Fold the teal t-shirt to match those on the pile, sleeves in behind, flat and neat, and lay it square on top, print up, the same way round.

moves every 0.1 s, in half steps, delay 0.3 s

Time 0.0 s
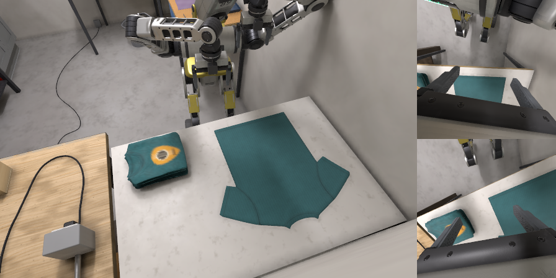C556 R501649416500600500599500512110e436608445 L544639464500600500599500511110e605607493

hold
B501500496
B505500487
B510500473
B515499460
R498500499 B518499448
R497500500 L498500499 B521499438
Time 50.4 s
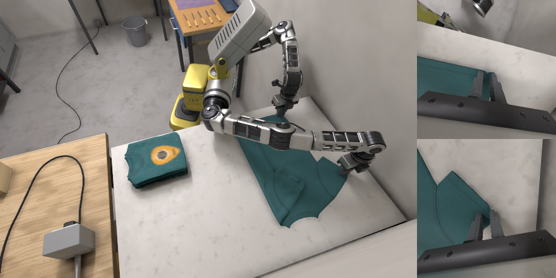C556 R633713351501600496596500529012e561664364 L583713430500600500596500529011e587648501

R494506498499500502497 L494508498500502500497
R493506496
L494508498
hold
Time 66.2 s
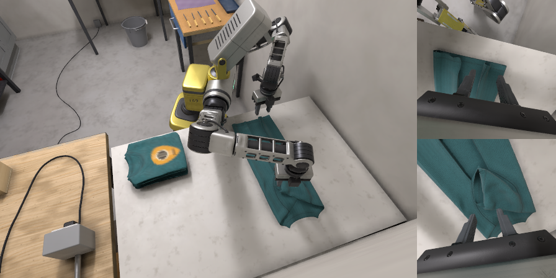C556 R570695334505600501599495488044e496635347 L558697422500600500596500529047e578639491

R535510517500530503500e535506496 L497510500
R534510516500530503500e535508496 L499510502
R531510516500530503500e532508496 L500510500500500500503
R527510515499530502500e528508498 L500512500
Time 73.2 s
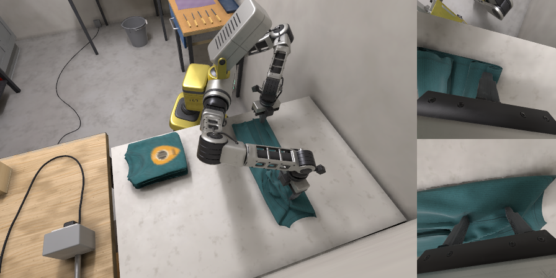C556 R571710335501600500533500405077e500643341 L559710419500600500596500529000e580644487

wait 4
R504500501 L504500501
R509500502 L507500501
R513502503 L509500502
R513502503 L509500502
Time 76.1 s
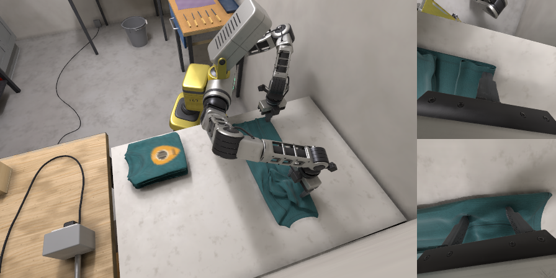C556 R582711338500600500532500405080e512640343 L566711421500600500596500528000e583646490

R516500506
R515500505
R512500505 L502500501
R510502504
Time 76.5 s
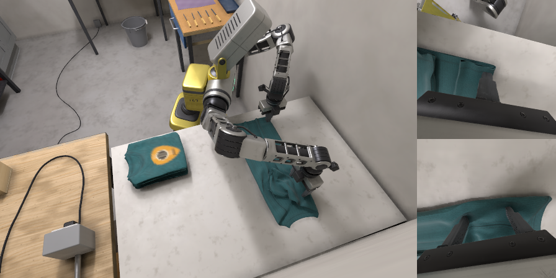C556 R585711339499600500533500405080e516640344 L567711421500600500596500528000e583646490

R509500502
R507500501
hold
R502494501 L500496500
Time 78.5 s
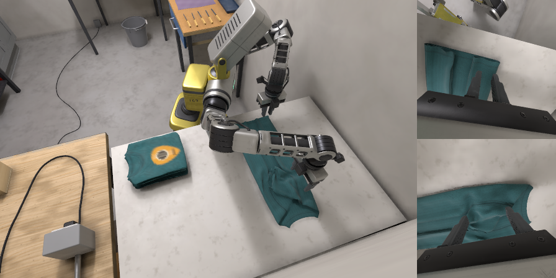C556 R579693337500600500533500405080e507636346 L561698419500600500596500529022e578640489

hold
R498502499500500500481
R484508497
R468518494500500500483
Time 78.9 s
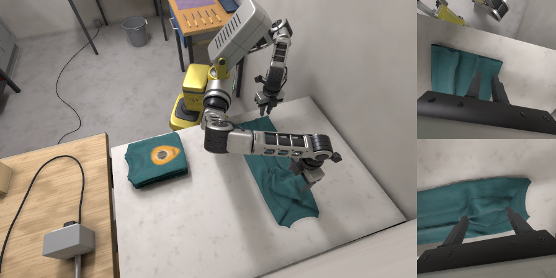C556 R577692336500600500533500405080e506636345 L560697419500600500596500529022e578640489

R464522493
R467522492500500500489
R471522494
R473524495499500502496
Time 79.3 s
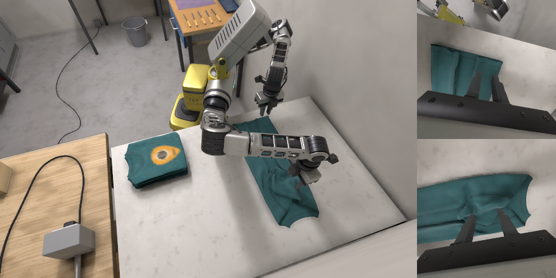C556 R573695335500600500533500405045e500639343 L560697419500600500596500529022e578640489

R478524494
R483524496
R489524498
R492524501
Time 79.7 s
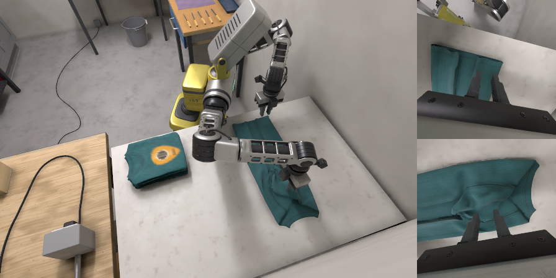C556 R567700334500600500533500405030e495642341 L560697419500600500596500529022e578640489

R493524499
R493524499
R496524499
R497524500
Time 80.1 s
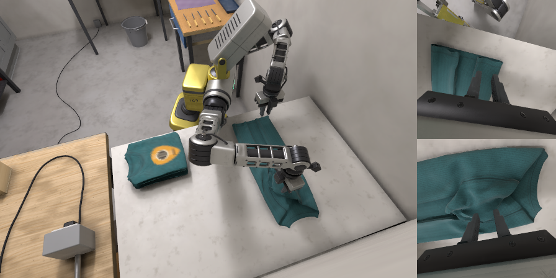C556 R565705334500600500533500406030e493645340 L560697419500600500596500529022e578640489

R498516499
hold
hold
hold
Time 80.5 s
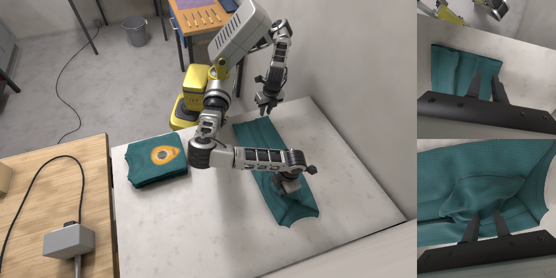C556 R563710334500600500533500405030e492647339 L560697419500600500596500529022e578640489

hold
R500500500
R500502500
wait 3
R500502500
hold
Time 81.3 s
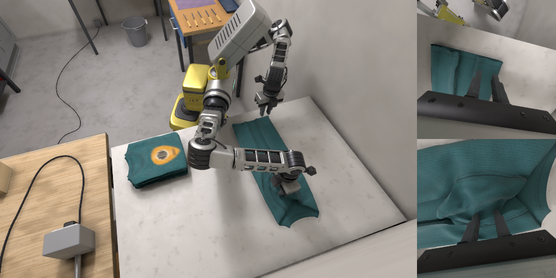C556 R564710333500600500533500405030e492647339 L560697419500600500596500529022e578640489

R500502500
hold
R500502500
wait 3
R500502500
hold
R500502500
R500502500
R500504500
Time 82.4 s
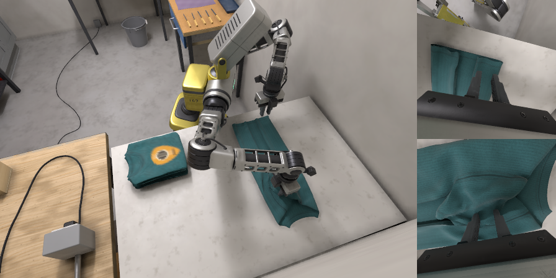C556 R564711333500600500533500405030e492647339 L560697419500600500596500529022e578640489

hold
hold
R500504500
hold
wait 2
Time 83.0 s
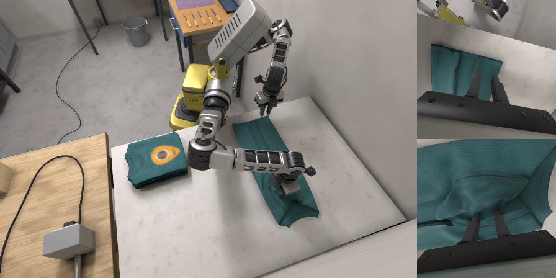C556 R564711333500600500533500406030e492647339 L560697419500600500596500529022e578640489

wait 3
R499502502500502500496
hold
R499502502500500500496
R500502503
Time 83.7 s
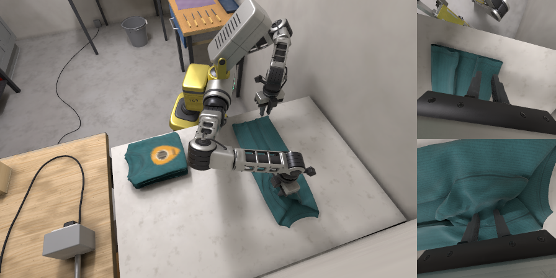C556 R564711334500600500532500405026e492647339 L560697419500600500596500529022e578640489

R500504503500500500496
hold
R499502502500500500496
R497502503
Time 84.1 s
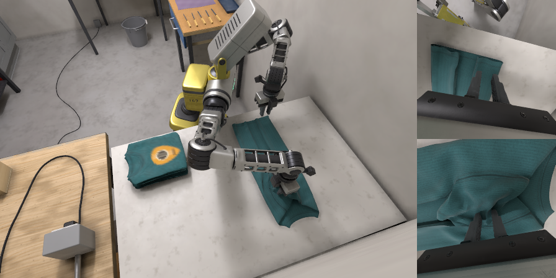C556 R563712334500600500532500405019e492647339 L560697419500600500596500529022e578640489

R497502503500500500496
R499504502
R499504502500500500497
R499504504
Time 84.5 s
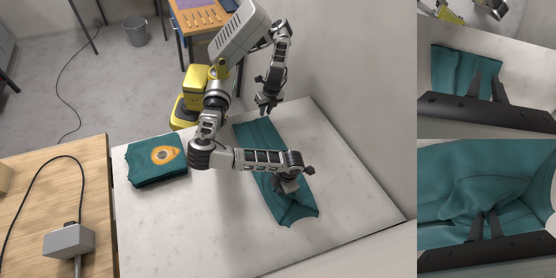C556 R563711335500600500532500405011e492647339 L560697419500600500596500529022e578640489

R500504503502500501497
R499504502
R499504502
R499506502
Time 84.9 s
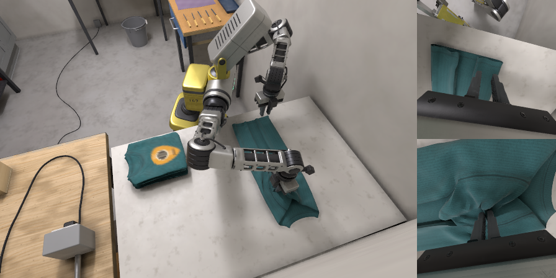C556 R563712335500600500533500405003e492647339 L560697419500600500596500529022e578640489

hold
R499504502
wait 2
R502494501
R506486502
R509480502
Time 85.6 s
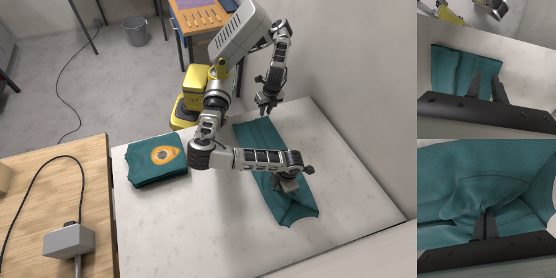C556 R563712335500600500533500405003e492647339 L560697419500600500596500529022e578640489

R508476499
R508476499
R508478499
R508478499
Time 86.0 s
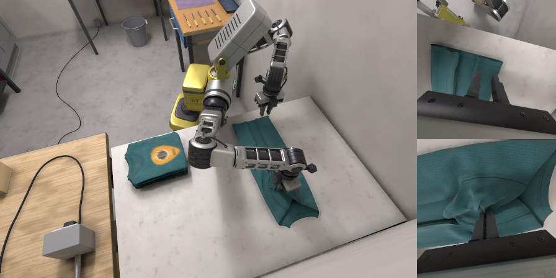C556 R564708335500600500533500405003e493646340 L560697419500600500596500529022e578640489

R508476499
R508476499
R507480501
R504488501
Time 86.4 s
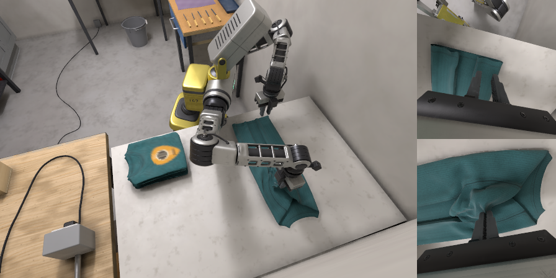C556 R566703335500600500532500405003e495643341 L560697419500600500596500529022e578640489

hold
hold
hold
hold
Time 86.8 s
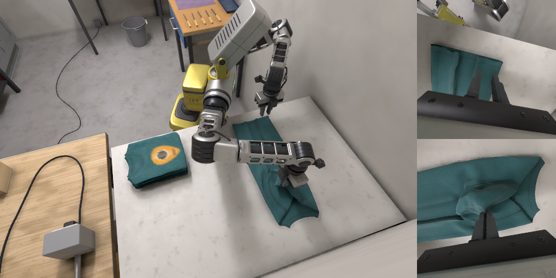C556 R567700335500600500533500405003e496642341 L560697419500600500596500529022e578640489

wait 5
R513480501498502499500
R526462501
R531456503
R531460503
R532462506501500498500
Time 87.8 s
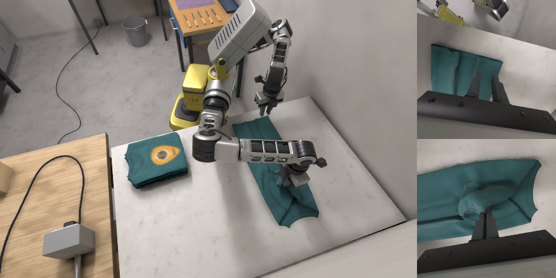C556 R570696336500600499532499405003e498640343 L560697419500600500596500529022e578640489

R532466506
R533470505
R534474506
R534476506
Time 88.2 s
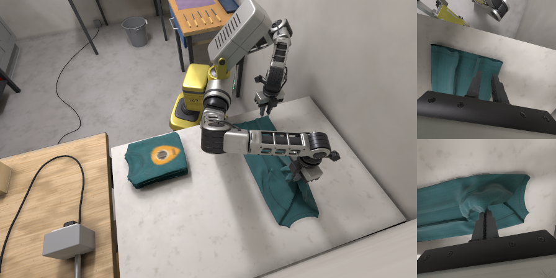C556 R577688337500600500532500405003e505636346 L560697419500600500596500529022e578640489

R537478506
R537480506e539498510
R539482507e540506506
R539484504e540506509
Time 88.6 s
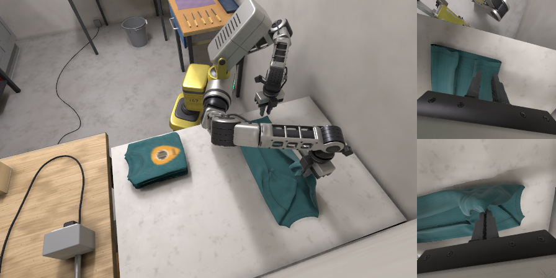C556 R584682338500600500532500405003e513633350 L560697419500600500596500529022e578640489

R539486507e540506509
R537490509e539510507
R534494506e537508509
R533498508e535506512
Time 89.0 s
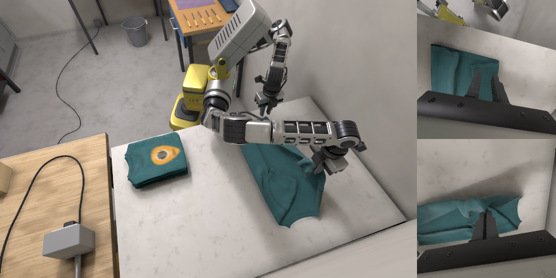C556 R593679339500600500532500405003e522634351 L560697419500600500596500529022e578640489

R532500509e532508509
R530502508e533514505
R529504506
R529506506
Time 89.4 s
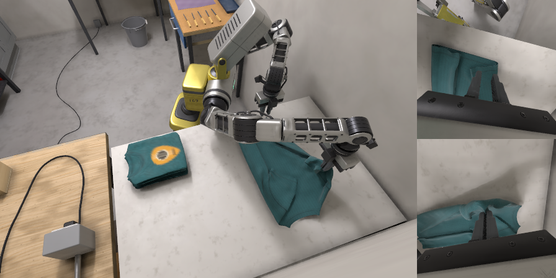C556 R600678341500600500532500405003e530636353 L560697419500600500596500529022e578640489

R529508506
R526510507
R523512507
R515508505
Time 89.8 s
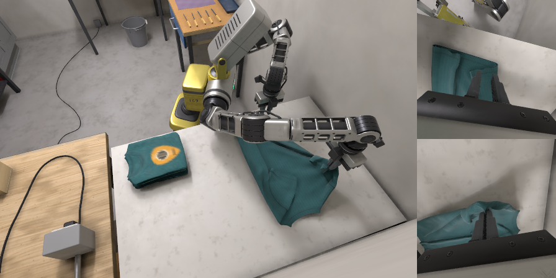C556 R606679342500600500532500405003e536638356 L560697419500600500596500529022e578640489

hold
hold
hold
hold
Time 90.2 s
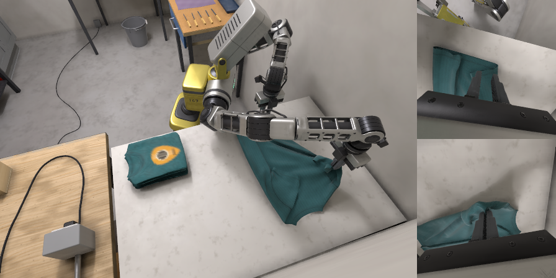C556 R609681343501600500532500405003e539639357 L560697419500600500596500529022e578640489

hold
R504512501e502510491
R506524502e502518486
R504530501e501514487
R502526501500498500500e498508490
R502524501e499506492
R500522500
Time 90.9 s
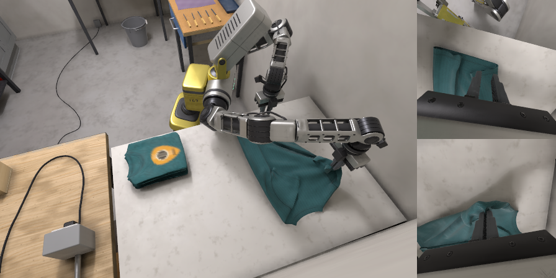C556 R610684343500600500532500405003e539641355 L560697419500600500596500529022e578640489

R494520500
R490518499
R483516496
R478514492
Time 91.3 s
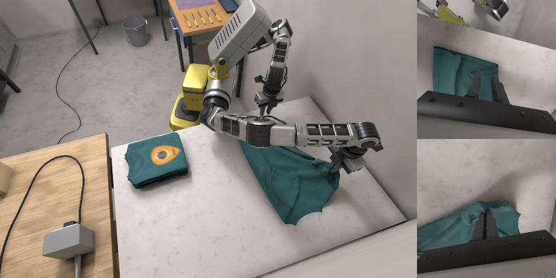C556 R610689344500600500532500405003e538642353 L560697419500600500596500529022e578640489

R475510492
R474508493
R476504495
R477502493
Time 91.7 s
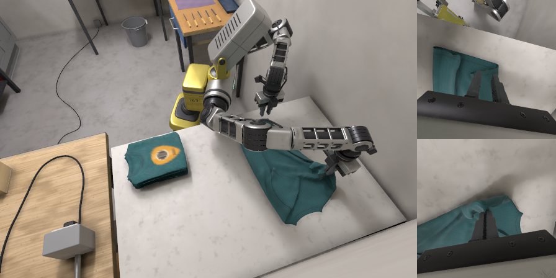C556 R606693343501600500532500405003e533643350 L560697419500600500596500529022e578640489

R478502494
R478502494
R478500494
R477500493
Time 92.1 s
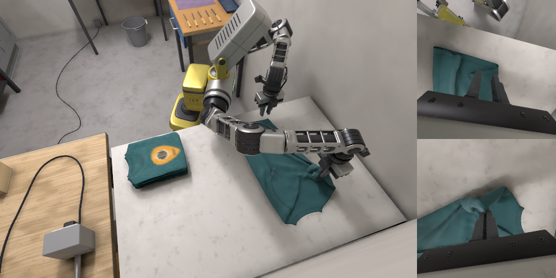C556 R601694341501600500532500405003e528643347 L560697419500600500596500529022e578640489

R477500493
R477500493
R478500494
R477502493
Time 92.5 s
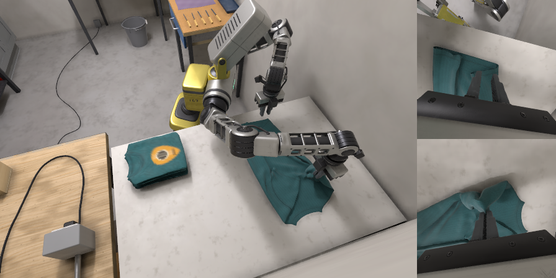C556 R596694340501600500532500405003e523643344 L560697419500600500596500529022e578640489

R477502493
R477500493
R477500496
R478504494
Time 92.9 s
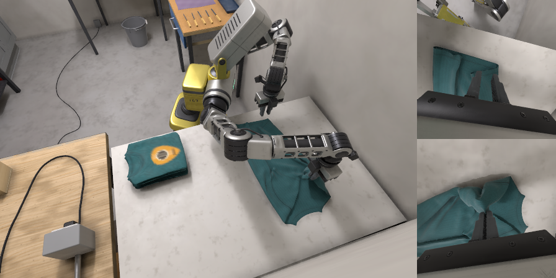C556 R591694339501600500532500405003e518644342 L560697419500600500596500529022e578640489

R477506493
R477506493
R477506493
R478508494
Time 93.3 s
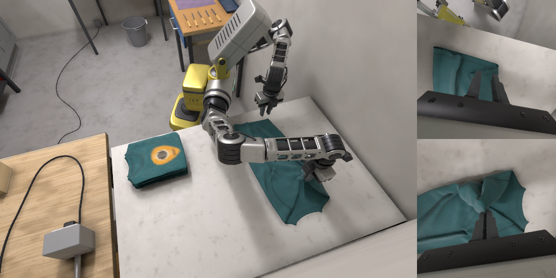C556 R586695337501600500532500405003e513645340 L560697419500600500596500529022e578640489

R478510494
R478510494
R477512493
R477512493
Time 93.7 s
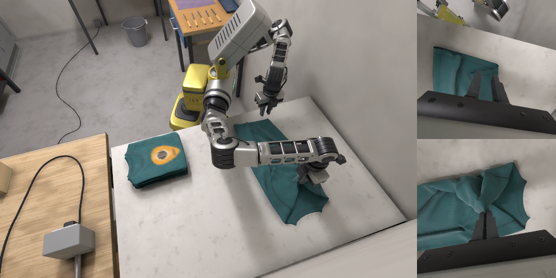C556 R581696336501600500532500405003e509648338 L560697419500600500596500529022e578640489

R477512493
R478512494
R487508497
hold
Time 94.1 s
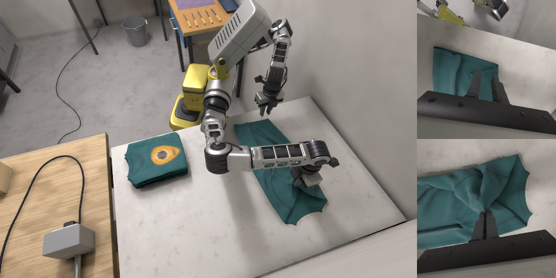C556 R577699335501600500533500405003e504651336 L560697419500600500596500529022e578640489

hold
hold
hold
hold
L498510490500486500500
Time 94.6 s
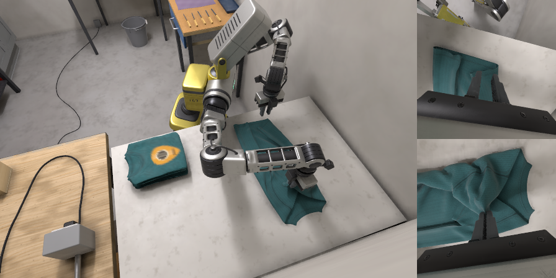C556 R574700334500600500532500405003e502653335 L560697419500600500596500529022e578640489

L496520480501472498503e487496478
L497524476503468500500e484496476
L497522479500470500500
L497522482500472500500
L498520485500476500500
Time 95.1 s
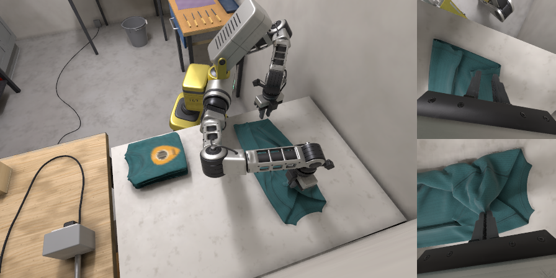C556 R574700334500600500532500405003e502653335 L560700416500600501590500544025e576639486

L499520486500482500500
L499518489498484499500
L499518492500488500500
L498518493500490500500
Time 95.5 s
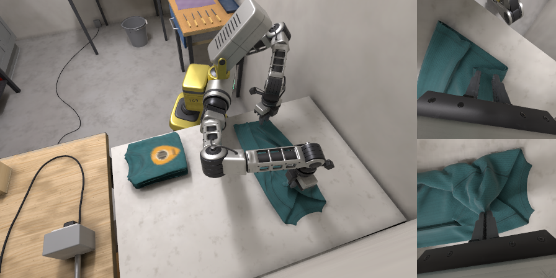C556 R574700334500600500532500405003e502653335 L559705412500600501581500559025e575640482

L499518492500492500500
L500516494500494500500
L500514497500496500500
L501514498500496500500
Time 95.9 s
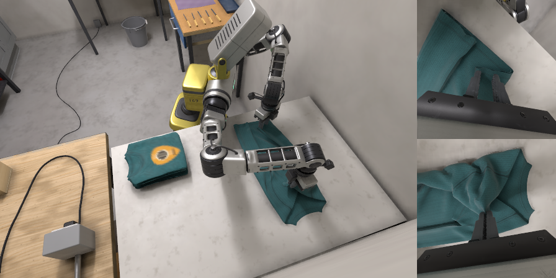C556 R574700334500600500532500405003e502653335 L559709410500600501575499566025e574641480

hold
hold
hold
L498500499
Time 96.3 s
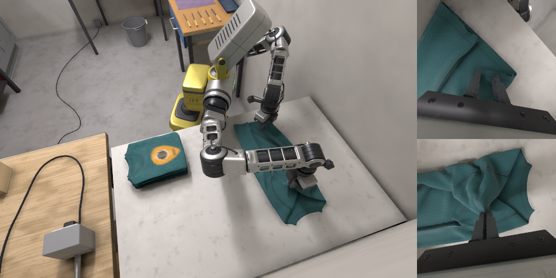C556 R574700334500600500532500405003e502653335 L559711410500600501574499568025e574643479

L500504500
L500506500
L500506500
L500506500
hold
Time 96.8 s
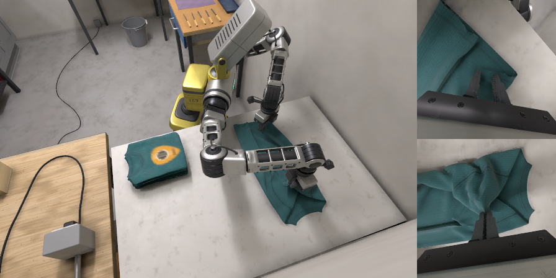C556 R574700334500600500532500405003e502653335 L559712410500600501574500568025e575643479

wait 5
L500506500
hold
L500504500
hold
hold
hold
hold
L500504500500500500497
L502506501
L503506503500500500496
L505504504
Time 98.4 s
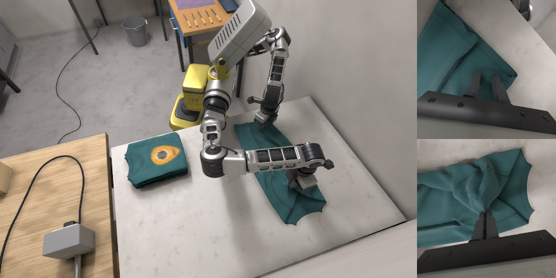C556 R574700334500600500532500405003e502653335 L559712410500600501574499568022e575643479

L505504504500500500496
hold
L505506504500500500496
hold
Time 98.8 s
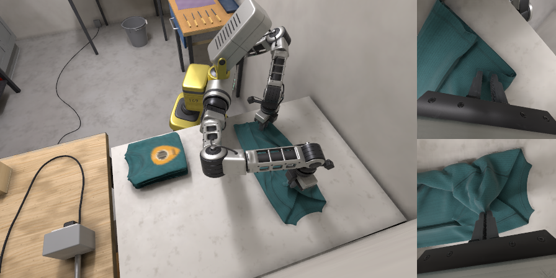C556 R574700334500600500532500405003e502653335 L560712410500600501574499568014e575643479

L505504507500500500497
L505506507
L505506504500500500497
L505506504
